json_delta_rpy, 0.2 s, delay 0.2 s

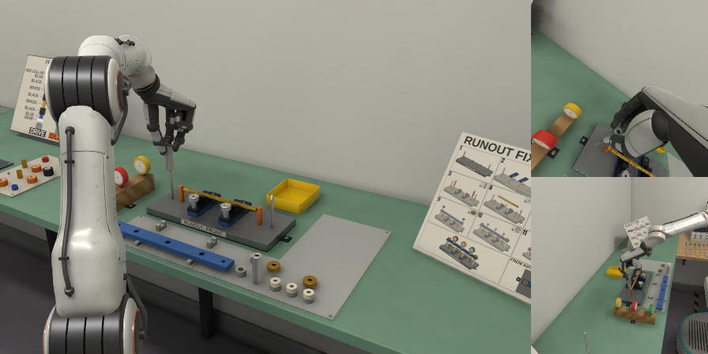R 661 361 160, 0 1 -100, 100 0 0, 12, tips 21 49 176, 34 81 178, 9 84 178, -14 61 79, -31 60 72. Base. Camera -307 -487 651, 79 45 -42, 49 -87 0

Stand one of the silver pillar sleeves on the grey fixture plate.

{"arm": {"position": {"x": 0.4, "y": -0.2, "z": -3.1}, "grip": 0.00}}
